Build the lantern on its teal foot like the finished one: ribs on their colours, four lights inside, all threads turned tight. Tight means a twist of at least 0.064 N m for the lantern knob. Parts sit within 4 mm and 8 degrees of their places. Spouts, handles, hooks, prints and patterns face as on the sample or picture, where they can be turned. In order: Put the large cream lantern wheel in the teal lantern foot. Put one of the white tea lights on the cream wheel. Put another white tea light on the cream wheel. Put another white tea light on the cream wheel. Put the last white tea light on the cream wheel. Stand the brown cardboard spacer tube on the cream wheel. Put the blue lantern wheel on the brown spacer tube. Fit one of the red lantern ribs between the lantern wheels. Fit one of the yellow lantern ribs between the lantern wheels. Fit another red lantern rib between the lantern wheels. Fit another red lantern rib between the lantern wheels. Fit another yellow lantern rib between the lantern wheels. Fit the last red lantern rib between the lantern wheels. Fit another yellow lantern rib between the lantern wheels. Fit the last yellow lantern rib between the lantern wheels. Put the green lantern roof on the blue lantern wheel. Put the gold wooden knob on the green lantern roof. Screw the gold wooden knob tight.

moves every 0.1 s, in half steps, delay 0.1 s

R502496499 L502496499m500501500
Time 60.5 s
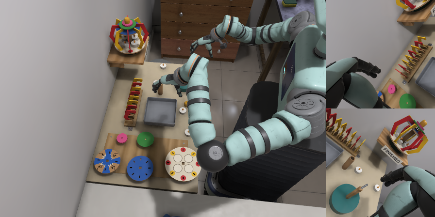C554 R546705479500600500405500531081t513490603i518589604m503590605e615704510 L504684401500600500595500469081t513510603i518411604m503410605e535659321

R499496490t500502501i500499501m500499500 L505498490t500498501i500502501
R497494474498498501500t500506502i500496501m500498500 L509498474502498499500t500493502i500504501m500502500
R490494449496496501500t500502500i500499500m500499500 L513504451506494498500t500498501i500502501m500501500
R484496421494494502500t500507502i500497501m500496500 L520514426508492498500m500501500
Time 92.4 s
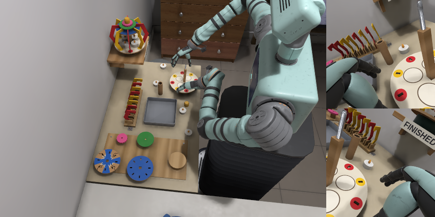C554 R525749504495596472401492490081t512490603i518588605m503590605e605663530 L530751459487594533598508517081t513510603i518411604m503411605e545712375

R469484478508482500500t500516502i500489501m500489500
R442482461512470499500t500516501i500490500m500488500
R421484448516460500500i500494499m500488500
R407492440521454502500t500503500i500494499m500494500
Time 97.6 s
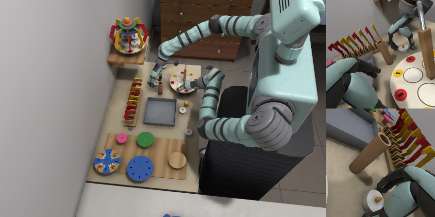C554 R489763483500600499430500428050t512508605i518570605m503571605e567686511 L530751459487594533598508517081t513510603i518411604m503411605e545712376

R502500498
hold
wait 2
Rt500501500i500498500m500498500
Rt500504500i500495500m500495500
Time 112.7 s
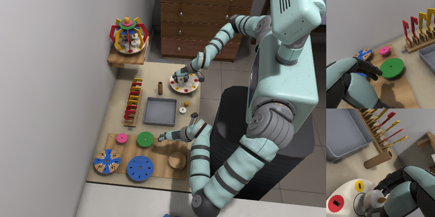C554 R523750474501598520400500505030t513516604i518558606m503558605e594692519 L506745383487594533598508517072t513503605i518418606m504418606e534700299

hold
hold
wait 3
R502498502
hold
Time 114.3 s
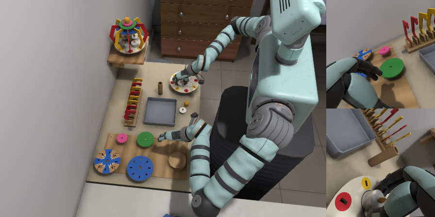C554 R523755474499598518400498505030t513516604i518558606m503558605e596693518 L506745383487594533598508517072t513503605i518418606m504418606e534700299

hold
Rt500507499i500495499m500497499
R502500500t500502500i500498500m500499500
Rt500499500i500501500m500501500
R502496498t500499500i500501500m500502500
R502488498t500498500i500502500m500502500
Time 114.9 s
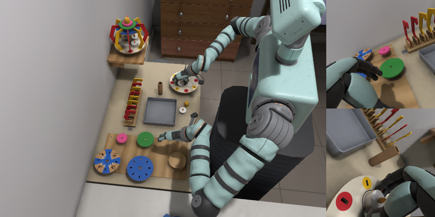C554 R523755474499598518400498505032t513515605i518559606m503559606e596693518 L506745383487594533598508517072t513503605i518418606m504418606e534700299

R502480500t500498500i500503500m500503500e493486508
R502470498500496500500t500495500i500507500m500507500
R501460494500490500500t500490500i500512500m500512500
R502458483500478500500t500492500
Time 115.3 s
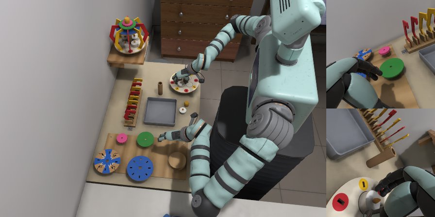C554 R523751474499598518400498504039t512512605i518563606m503563606e595691520 L506745383487594533598508517072t513503605i518418606m504418606e534700299

R504464471500462500500t500496500
R507476456502446500500
R507486447502436500500m501501500
R506494445500432500500
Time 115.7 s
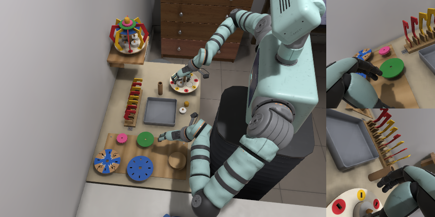C554 R523744468494598518403498476055t512505605i518573606m503573606e593684523 L506745383487594533598508517072t513503605i518418606m504418606e534700299

R506498443500432500500
R506502443500432500500
R504506444500430500500
R504510446500430500500
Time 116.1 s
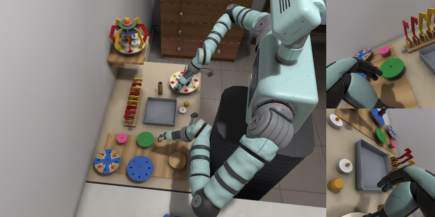C554 R524744455486598513427499431056t512505605i518573606m504573606e586679523 L506745383487594533598508517072t513503605i518418606m504418606e534700299

R506512445500432500500
R506518445502432500500e410452473
R505522450502432500500e396444457
R505526456500434500500e393440444
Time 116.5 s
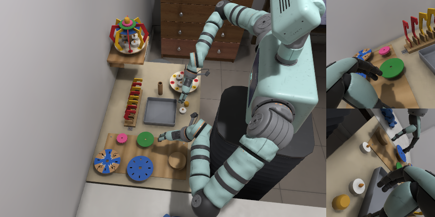C554 R525748443480598505471499404056t512505605i518573606m504573606e571671519 L506745383487594533598508517072t513503605i518418606m504418606e534700299

R503528467500440500500e411462440
R499524478502456502500e455498463
R503514485500470502500e488524484
R505506493
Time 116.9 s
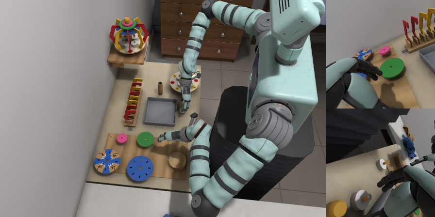C554 R525754436479598497514500401056t512505605i518573606m504573606e554664509 L506745383487594533598507517072t513503605i518418606m504418606e534700299

R504500499500496500500
hold
hold
R502510498t500502500m500497500
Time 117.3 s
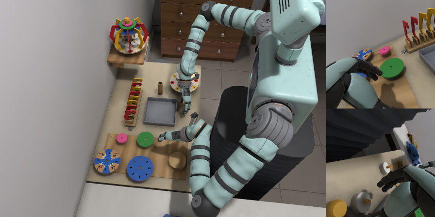C554 R525755435479598496520500402056t512505605i518573606m504573606e554666509 L506745383487594533598508517072t513503605i518418606m504418606e534700298

R502524498t500504500i500498500m500495500
R502526500m500495500
R502524500t500504500i500498500m500495500
R502520498t500504500i500498500m500495500
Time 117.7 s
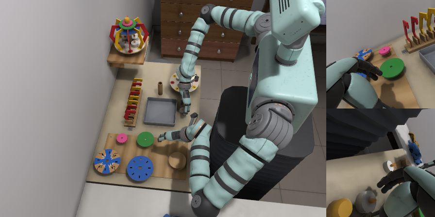C554 R525760435480598496520500402050t512508605i518572606m504569606e554670508 L506745383487594533598508517072t513503605i518418606m504418606e534700298

R502516500t500504500i500497500m500494500
Rt500504500m500494500
R502500500t500504500i500496500m500494500
Rt500504500i500495500m500494500
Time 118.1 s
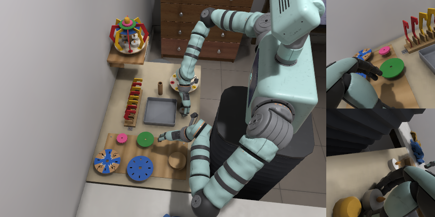C554 R525764435479598496520500402041t513512605i518569606m504562606e555674507 L506745383487594533598508517072t513503605i518418606m504418606e534700298

Rt500504500m500494500
R502496500t500501500i500493500m500499500
R502488502t500500499i500493499
R506476507500502500500i500493499
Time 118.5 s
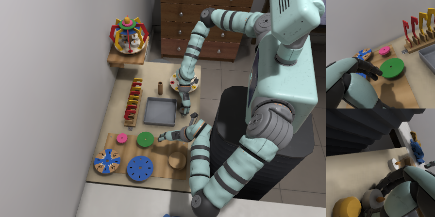C554 R525764435479598496520500402034t513514605i518563606m504558606e555674507 L506745383487594533598508517072t513503605i518418606m504418606e534700298

R509458521500506500500i500493500
R512442538500508500500t500505500i500498500m500497499e522446534
R517438560500512500500t501511499i500497499m500496499e543442548
R523442577500516500500i500496499e565452555
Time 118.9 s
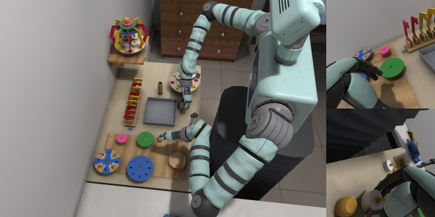C554 R526755440479598497517500401032t513513604i518558606m504558606e557665512 L506745383487594533598508517072t513503605i518418606m504418606e534700298

R526456591500516500500t501510499i500494499m500496499e582462558
R527468596500516498500e591472552
R527484596500516498500e589484540
R524502591500514500500e580496530
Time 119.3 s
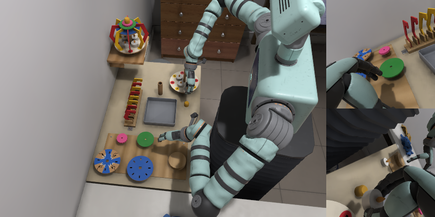C554 R531746459479598499504500400030t513515604i518558606m504557606e574656524 L506745383487594533598508517072t513503605i518418606m504418606e534700298

R520518571500512500500e555508517
R513526548500508500500
R508524525
R504516507502502500500
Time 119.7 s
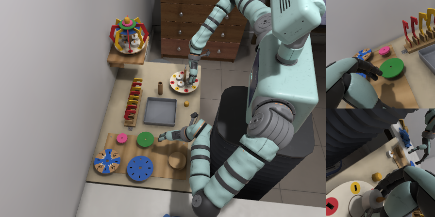C554 R535749475479598500496499400030t513515604i518558606m504557606e587657528 L506745384487594533598508517072t513503605i518418606m504418606e534700298

R502508500
hold
hold
R502496498
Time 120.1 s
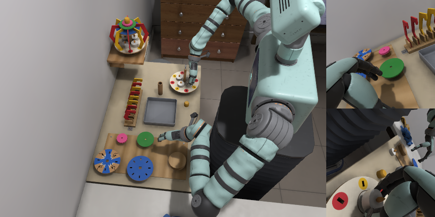C554 R536752476479598501495500400030t513515604i518558606m504557606e588659528 L506745383487594533598508517072t513503605i518418606m504418606e534700299

hold
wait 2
R501496496
hold
hold
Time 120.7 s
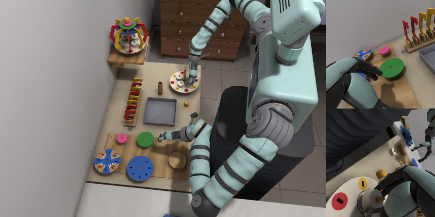C554 R536752476479598501495500400030t513515605i518558606m504557606e587659528 L506745384487594533598508517072t513503605i518418606m504418606e534700299

R500498500
hold
R502500498498500500500
R502506498496500501500
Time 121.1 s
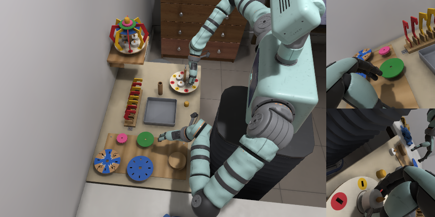C554 R535752476479598501495500400030t513515605i518558606m504557606e587659528 L506745383487594533598508517072t513503605i518418606m504418606e534700299

R500510498496500501500
R498510498496500501500
R500508498496500501500
hold
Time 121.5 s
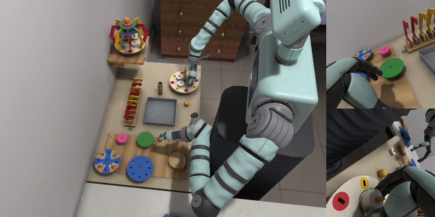C554 R535754475479598498495497400030t513515605i518558606m504557606e588662528 L506745383487594533598508517072t513503605i518418606m504418606e534700298

R502498500
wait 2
R502498498t500505499i499497499m500498499
Rt501500500i500499500m500499500
Rt500499500i500501500m500501500
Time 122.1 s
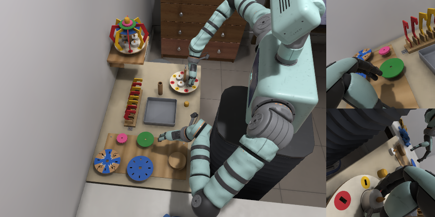C554 R535755475479598497495496400030t513515604i518558606m504557606e588663528 L506745383487594533598508517072t513503605i518418606m504418606e534700299

Rt500499500i500502500m500502500
R502490500t500498500i500503500m500503500
R502480500t500497500i500503500m500503500
R501468494500498500500t500493500i500510500m500511500
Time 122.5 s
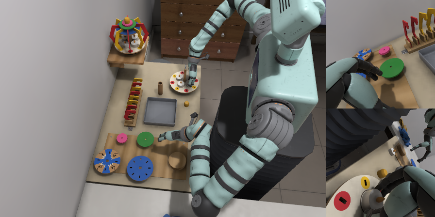C554 R535754475479598497495496400035t513513605i518561606m504559606e588663528 L506745383487594533598508517072t513503605i518418606m504418606e534700299

R500458484500494500500t500490500i500512500m500514500
R501456459502486500500t500494500i500510499
R500460433502480500500t500499500e455478489
R496472407500472500500t500501500e430492479
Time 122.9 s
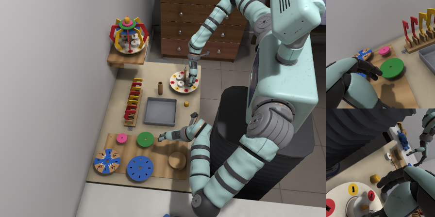C554 R535747471479598497500497400055t513504605i518572606m504572606e587658528 L506745384487594533598508517072t513503605i518418606m504418606e534700299

R494486391500466500500
R495496384502466500500
R495502384502466500500i500499500
R496506386500466502500e403524429
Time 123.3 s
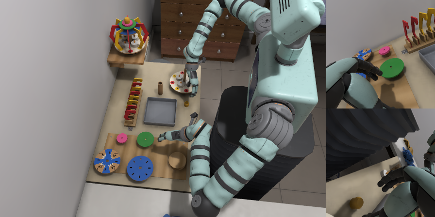C554 R534743449480598493523498403056t513505605i518574605m504574606e569658521 L506745383487594533598508517072t513503605i518418606m504418606e534700299

R496510386500466502500
R494516387500466502500
R494522389500466502500 L502498500
R494528397500468502500
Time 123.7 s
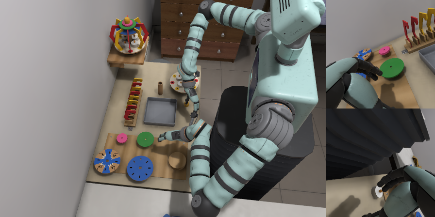C554 R532747424482598489548499412056t513505605i518573605m504574606e549665504 L506745383487594533598508517072t513503605i518418606m504418606e534700299

R496532407500470502500e455544407
R500528433500478502500e472534426
R500520461500486500500e488526454
R500510484
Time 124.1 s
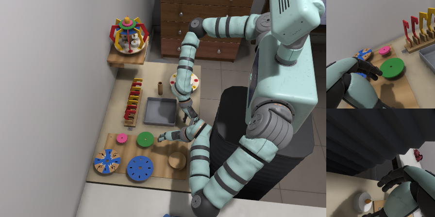C554 R531754403485598486566500425056t513505605i518573605m504574606e539674485 L506745383487594533598507517072t513503605i518418606m504418606e534700299

hold
hold
R502496502500500502500
hold
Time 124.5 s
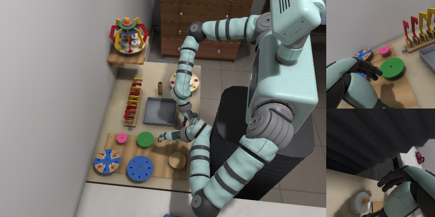C554 R531755401485598486568500427056t513505605i518573605m504574606e539676482 L506745383487594533598508517072t513503605i518418606m504418606e534700299

hold
hold
hold
R503498503
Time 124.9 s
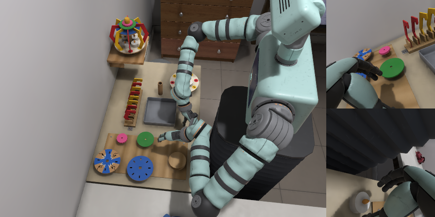C554 R531755401485598486568500427056t513505605i518573605m504574606e539675482 L506745383487594533598508517072t513503605i518418606m504418606e534700299

hold
R503498503
hold
hold
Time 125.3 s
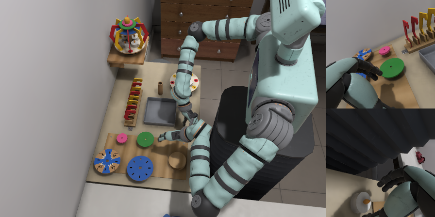C554 R531755402485598486568500427056t513505605i518573605m504574606e539675482 L506745383487594533598508517072t513503605i518418606m504418606e534700299

hold
R502510500t500505500i500494501m500495500
R502524500
R502528500i500495500m500495500
R502524500t500504500i500496500m500495500
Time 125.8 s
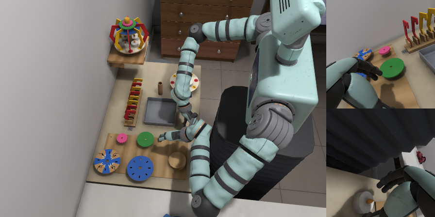C554 R531758402485598486568500427049t513508605i518569606m504570606e539678482 L506745383487594533598508517072t513503605i518418606m504418606e534700299

R502520500t500504500i500494500m500494500
R502516500t500504500m500494500
Rt500504500i500494500m500494500
R502500502t500504500i500493500m500494500
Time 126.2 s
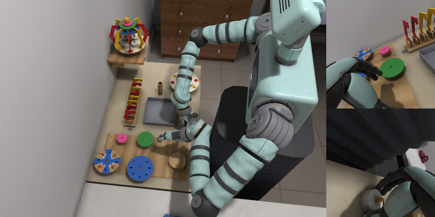C554 R531764401485598486568500427038t513513605i518563606m504564606e541682480 L506745383487594533598508517072t513503605i518418606m504418606e534700299

R502498502t500504500i500493500m500494500
Rt500499500i500498500m500494500
R502496502m500494499
R501488504t500504499i500494498m500499499
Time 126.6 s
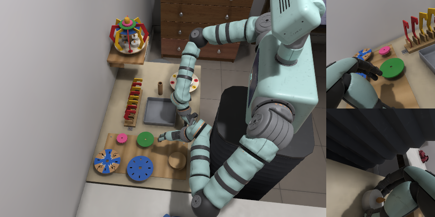C554 R531764401485598486568500427032t513513605i518558606m504557606e541682480 L506745383487594533598508517072t513503605i518418606m504418606e534700299

R502474508500498500500t500511499i499492498m500499499
R503452522500496500500t500510499
R505434540500496500500i500495499e500448545
R511428561500494500500i500494499e509440561
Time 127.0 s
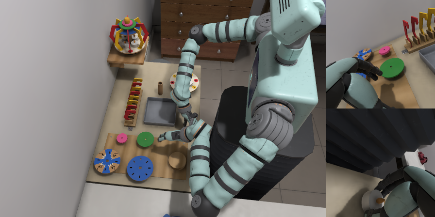C554 R531758404485598486569500428031t512514605i518557606m504556605e540678484 L506745383487594533598507517072t513503605i518418606m504418606e534700299

R518430580500492500500t501510499i500493499e525444574
R524440593500492498500i499492498m500498499e540450581
R528452600500492498500t501511498e553458583
R529464606500492498500t501510498e560464577
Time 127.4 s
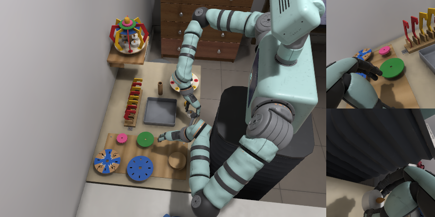C554 R534744420485598485572500431030t512514605i518557606m504556605e545665499 L506745383487594533598507517072t513503605i518418606m504418606e534700298

R530474608500492498500e567468571
R528482609502492500500e571472564
R526488611502490500500e571474554
R522494612502490498500e567478545
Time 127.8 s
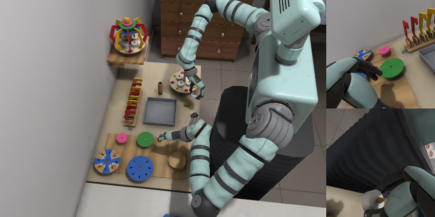C554 R540738443486598484576501435030t512514604i517557606m504556605e560658516 L506745383487594533598508517072t513503605i518418606m504418606e534700298

R519500613502492498500e561480536
R508510611500492498500e551490526
R497520609500492500500e536498517
R481530600502492500500
